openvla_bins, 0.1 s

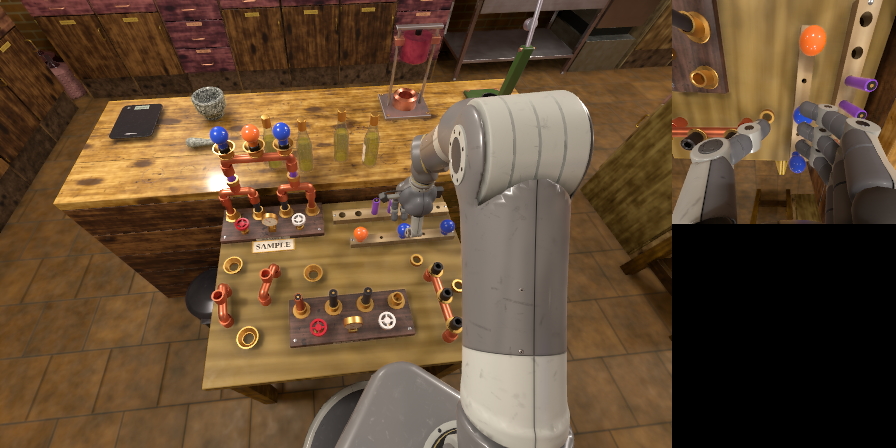R 212 -3 909, 0 55 83, -10 -83 55, 36, tips 0 -31 176, 30 28 178, 0 28 178, -30 28 178. Base. Head 32 55. Camera 921, 0 -57 -82

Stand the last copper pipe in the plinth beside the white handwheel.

138 115 138 129 128 128 60 128 128 128 128 128 128 128 128 128 128 128 128 128 128 128 128 128
